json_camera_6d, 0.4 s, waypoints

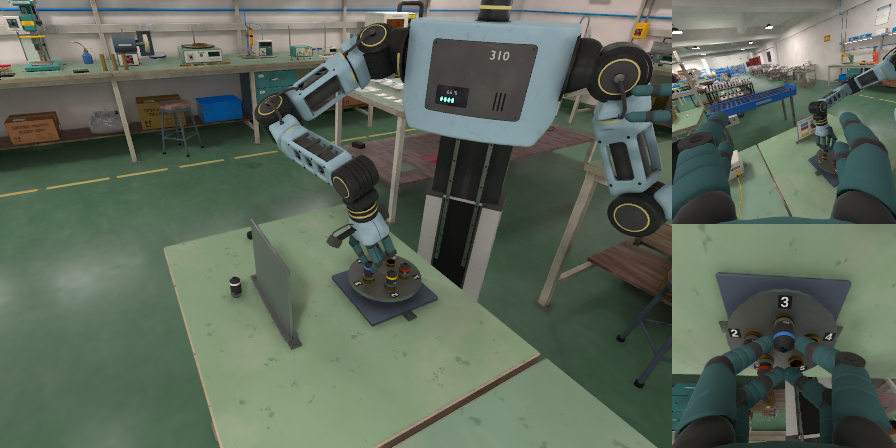R 87 77 847, 24 73 64, -54 -45 71, 18, tips 19 -17 131, 19 18 131, -19 6 127, -19 -6 127. L 448 -153 506, -100 5 1, -1 -37 93, 112, tips 19 66 131, 19 -66 131, -19 -66 131, -19 66 131. Base. Camera 596, 2 -86 -51
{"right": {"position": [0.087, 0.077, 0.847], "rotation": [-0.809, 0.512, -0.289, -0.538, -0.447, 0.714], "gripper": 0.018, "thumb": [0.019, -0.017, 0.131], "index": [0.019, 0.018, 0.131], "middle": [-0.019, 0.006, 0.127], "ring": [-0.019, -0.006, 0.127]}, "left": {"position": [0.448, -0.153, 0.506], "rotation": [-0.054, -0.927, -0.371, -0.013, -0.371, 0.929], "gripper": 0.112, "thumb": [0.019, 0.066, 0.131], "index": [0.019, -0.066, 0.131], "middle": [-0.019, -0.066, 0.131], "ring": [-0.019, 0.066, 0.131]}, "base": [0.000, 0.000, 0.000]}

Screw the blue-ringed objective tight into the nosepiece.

{"right": {"position": [0.089, 0.084, 0.834], "rotation": [-0.843, 0.022, 0.537, 0.472, -0.448, 0.760], "gripper": 0.003, "thumb": [0.019, -0.007, 0.127], "index": [0.019, 0.000, 0.124], "middle": [-0.019, 0.001, 0.125], "ring": [-0.019, -0.001, 0.125]}, "left": {"position": [0.449, -0.153, 0.507], "rotation": [-0.053, -0.928, -0.370, -0.013, -0.370, 0.929], "gripper": 0.112, "thumb": [0.019, 0.066, 0.131], "index": [0.019, -0.066, 0.131], "middle": [-0.019, -0.066, 0.131], "ring": [-0.019, 0.066, 0.131]}, "base": [0.000, 0.000, 0.000]}
